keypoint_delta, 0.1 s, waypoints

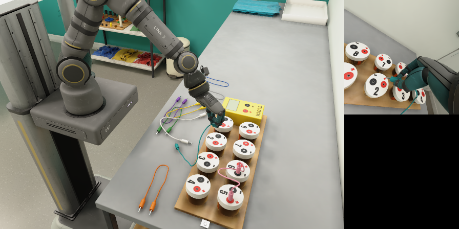R 129 569 652, 6 100 7, 69 1 -72, 0, tips 14 32 104, 14 50 105, 6 38 53. Base. Camera 730, -1 63 78, 100 1 0

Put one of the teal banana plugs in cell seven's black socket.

R571500529429485416433485420t501506498i500494498m500499501 B501500500
